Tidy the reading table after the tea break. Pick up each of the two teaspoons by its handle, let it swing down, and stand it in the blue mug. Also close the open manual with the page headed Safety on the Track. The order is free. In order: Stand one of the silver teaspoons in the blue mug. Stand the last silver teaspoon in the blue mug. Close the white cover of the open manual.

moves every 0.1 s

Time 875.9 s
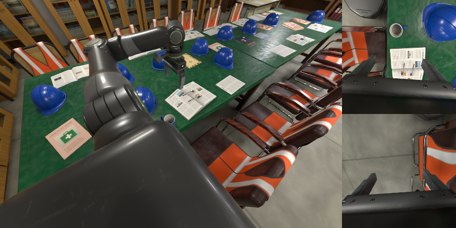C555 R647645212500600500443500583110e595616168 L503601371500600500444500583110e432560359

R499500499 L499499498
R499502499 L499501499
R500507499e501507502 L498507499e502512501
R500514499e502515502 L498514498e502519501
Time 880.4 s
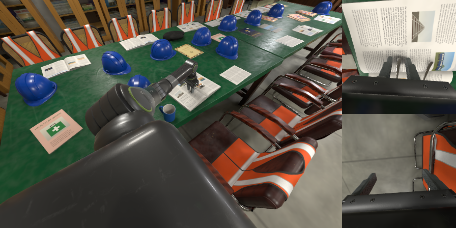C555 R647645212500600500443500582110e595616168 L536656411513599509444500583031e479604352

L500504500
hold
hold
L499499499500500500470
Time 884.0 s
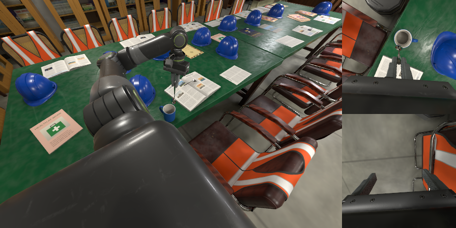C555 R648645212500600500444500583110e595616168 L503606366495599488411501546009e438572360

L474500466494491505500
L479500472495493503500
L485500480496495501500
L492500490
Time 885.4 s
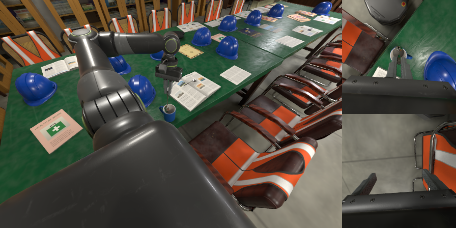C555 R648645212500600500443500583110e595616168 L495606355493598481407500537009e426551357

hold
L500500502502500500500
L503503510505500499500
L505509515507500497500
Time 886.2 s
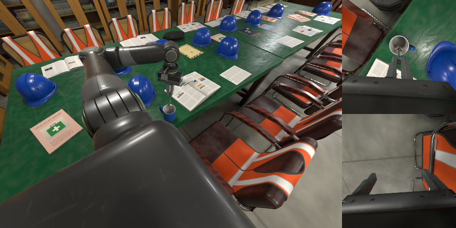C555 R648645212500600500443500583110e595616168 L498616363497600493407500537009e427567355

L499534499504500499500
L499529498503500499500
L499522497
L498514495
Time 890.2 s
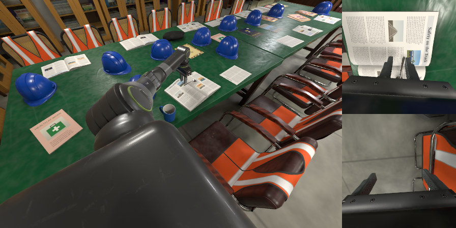C555 R647645212500600499443500583110e595616168 L523644423511599506441502581028e475593359

L507511519503504498500
L503505509503502499500
hold
hold
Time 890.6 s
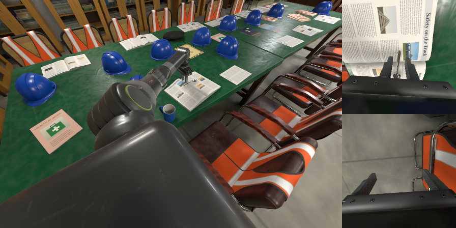C555 R647645212500600500443500583110e594616168 L525647428513599508444501583028e480591360

L499499499
L499501499
L500508499
L499516498
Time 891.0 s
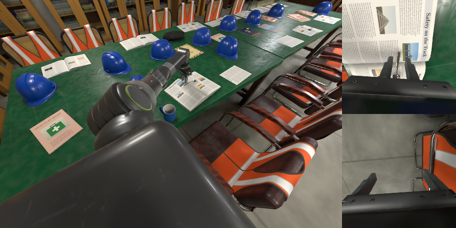C555 R647645212500600500444500583110e595616168 L525649428513599509444500583028e481592360

L499518498
L499515498
L499511499
L499508498
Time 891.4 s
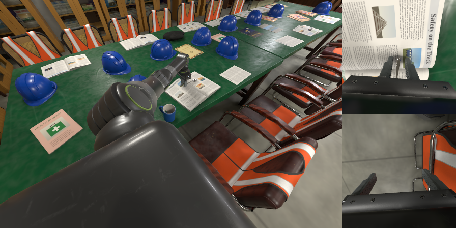C555 R647645212500600500443500583110e595616168 L525656428513599509444500583028e483593359

L500504498
hold
hold
L500499499501500500472
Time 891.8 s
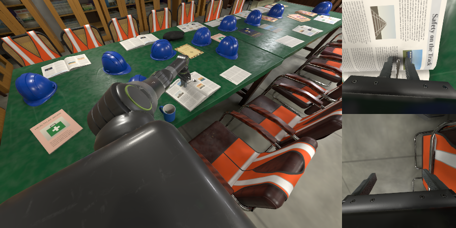C555 R647645212500600500443500583110e595616168 L525657428513599509444500583028e484593359

hold
L499499498
hold
hold
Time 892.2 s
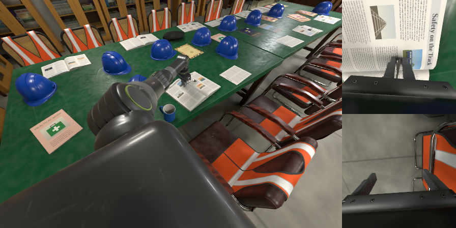C555 R647645212500600500444500583110e595616168 L525657428513599510444499583016e484593358

hold
hold
hold
L500489499499500500509
L501477499
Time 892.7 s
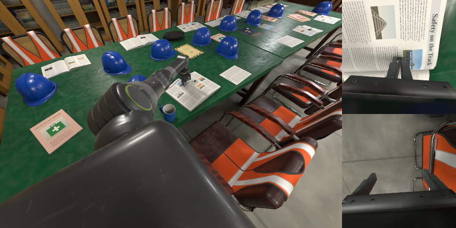C555 R647645212500600500444500583110e595616168 L525657428513599509444500583008e484593359

L501466498
L500459495499499500500
L498453492499497500509
L497451489499495501509
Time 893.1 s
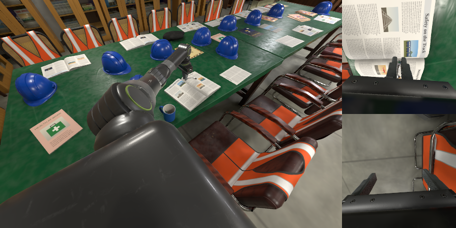C555 R647645212500600500443500582110e595616168 L525639427512599509442500582009e478590361

L496451485498494502509
L494452482498493502500
L490457474497492502500
L486464466497491502500
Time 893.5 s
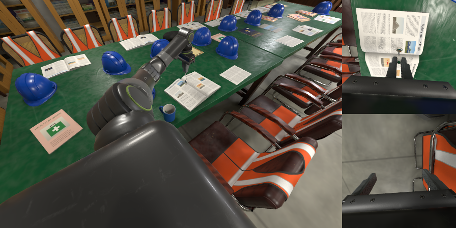C555 R647645212500600499444500583110e594616168 L523619419508599507434500575009e470585363

L483474460496490503500
L480482455495490503500
L479487453495490502500
L479489453496489501500
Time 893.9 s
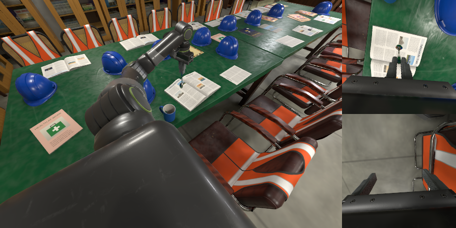C555 R647645212500600500444500583110e595616168 L515610401504600504423501564009e455583362

L479489453496489502500
L479490452495489504500
L479493452494489504500
L479496453495490502500
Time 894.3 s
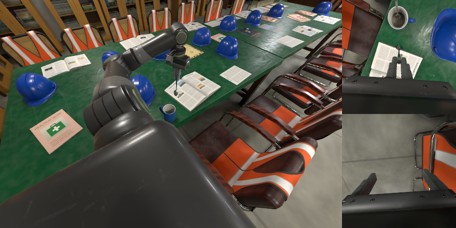C555 R648645212500600500444500583110e595616168 L506606381499600498414500551009e440573360

L480498455496490501500
L481499458496491501500
L486500467496493501500
L491500477497495501500
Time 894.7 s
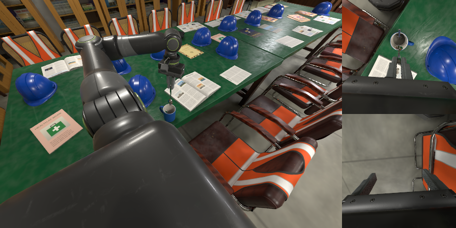C555 R648645212500600500444500583110e595616169 L499606364497600493408500540009e428555358

L495500488498497500500
hold
hold
hold
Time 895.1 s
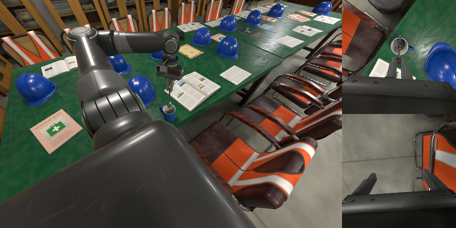C555 R648645212500600500443500583110e595616168 L497606361497600491407500537009e426550357

hold
hold
L498498499
L497498499
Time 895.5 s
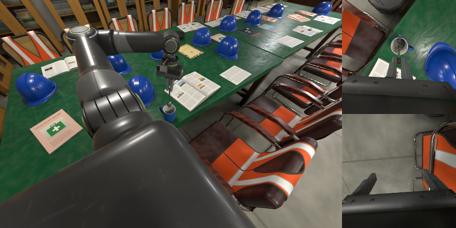C555 R648645212500600500444500583110e595616168 L497606361497600491407500537009e426549357

hold
hold
hold
L500509502501500500500
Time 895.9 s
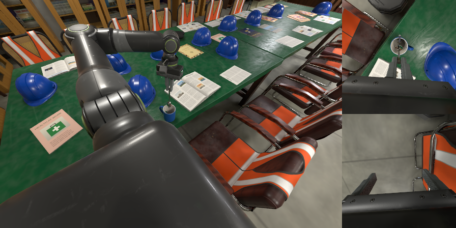C555 R648645212500600500443500583110e595616168 L497607361497600492407500537009e426548357

L501519505
L500529504502500499500
L499535500504500499500
L498536498504500499500
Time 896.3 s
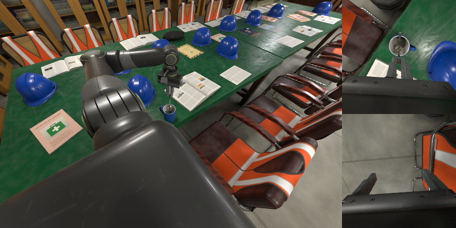C555 R648645212500600500443500583110e595616168 L498621362498600495407500537009e426567355

L499532498504500499500
L499525498503500499500
L499519498
L499515499
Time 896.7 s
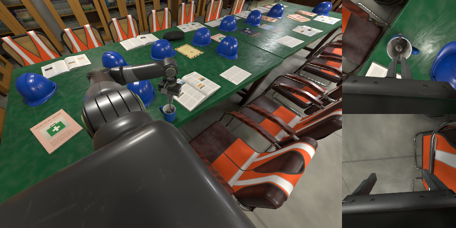C555 R648645212500600500444500583110e595616168 L498632362499600498407500537009e426582350

L500513500
L502509505
L504504510501500500519
L502502508
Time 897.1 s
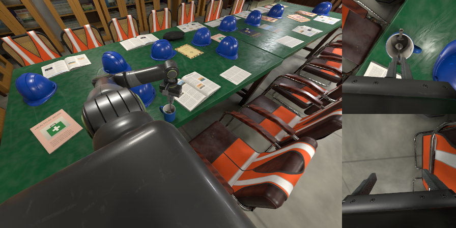C555 R648645212500600500444500583110e595616169 L499635366499600499407500537009e428588348

hold
hold
hold
hold
L500499499
